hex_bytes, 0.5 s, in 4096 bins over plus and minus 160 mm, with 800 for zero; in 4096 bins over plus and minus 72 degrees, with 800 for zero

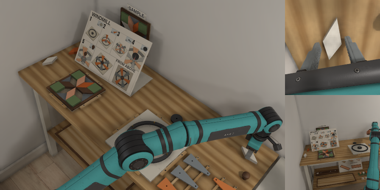R 555 1144 799, 0 100 0, -59 0 -80, 51. Camera 1176, 5 71 70, 100 -7 0

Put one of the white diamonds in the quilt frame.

800803823800800800890
